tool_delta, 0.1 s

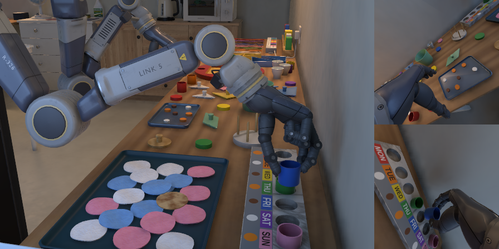R 171 295 596, 8 91 -41, 98 0 18, 29, tips 15 24 124, 24 68 125, 6 68 126, -10 42 56, -22 41 51. L -69 262 1181, 0 100 0, -97 0 22, 96, tips 15 12 123, 21 -106 124, 4 -106 125, -13 -107 122, -28 -104 102. Base. Camera 384, 0 35 94, 100 1 0

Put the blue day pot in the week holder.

R499494524502500504485t501514497i499493498m501493497r500500500l500501499 L500500500500500500500 B500500500
